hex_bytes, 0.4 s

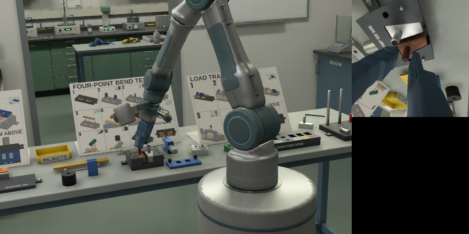R -154 552 1590, -31 94 12, -36 0 -93, 21. Base. Camera 637, -1 28 96, 100 4 0

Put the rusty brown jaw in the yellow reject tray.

8007E88FF800800800C4A800800800
